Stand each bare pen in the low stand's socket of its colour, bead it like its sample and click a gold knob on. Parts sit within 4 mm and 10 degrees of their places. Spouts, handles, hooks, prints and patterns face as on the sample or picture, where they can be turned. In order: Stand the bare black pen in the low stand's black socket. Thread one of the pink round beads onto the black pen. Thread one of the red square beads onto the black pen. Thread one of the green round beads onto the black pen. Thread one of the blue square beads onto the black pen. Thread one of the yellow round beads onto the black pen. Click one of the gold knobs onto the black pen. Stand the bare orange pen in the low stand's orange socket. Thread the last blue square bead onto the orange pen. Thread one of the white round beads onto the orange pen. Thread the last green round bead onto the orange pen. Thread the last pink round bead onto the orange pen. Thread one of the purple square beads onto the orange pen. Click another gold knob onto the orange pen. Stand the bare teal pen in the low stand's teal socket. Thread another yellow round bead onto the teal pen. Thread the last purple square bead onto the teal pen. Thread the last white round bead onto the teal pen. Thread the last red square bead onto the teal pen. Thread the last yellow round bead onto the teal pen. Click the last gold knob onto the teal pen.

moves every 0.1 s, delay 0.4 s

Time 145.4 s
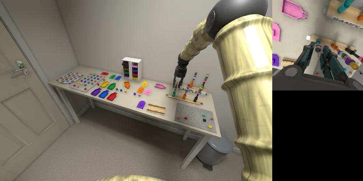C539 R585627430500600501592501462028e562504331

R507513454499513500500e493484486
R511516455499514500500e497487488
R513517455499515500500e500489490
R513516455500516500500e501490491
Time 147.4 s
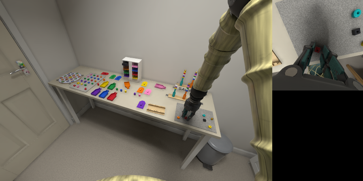C539 R592655373500600501560501420028e563491321

R500500500500500500472
hold
hold
hold
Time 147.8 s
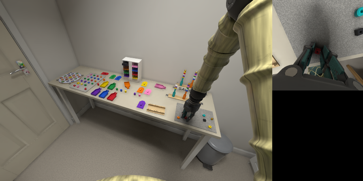C539 R592656373500600501560501420028e564493323

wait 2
R499489500500499500500
R499477502500496500500
R498465511500493500500
R497460522500490500500
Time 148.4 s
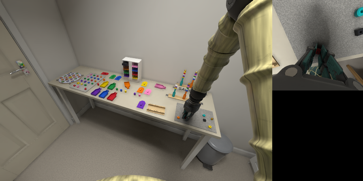C539 R592657373500600501560501420016e564493323

R495462535500488500500
R493468542500487500500
R493470546500487500500
R493470546500488500500
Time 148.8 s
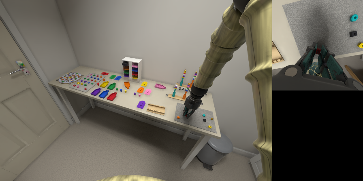C538 R592645376500600501566501425016e561486317

R493470546500488500500
R493470546500487500500
R493471546501487500500
R494473546501488500500
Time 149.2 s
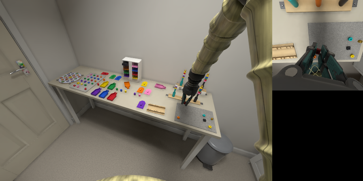C539 R590632392500600501578501437016e559486316

R496479548501491500500
R498488547501494500500
R500497538
R502502525
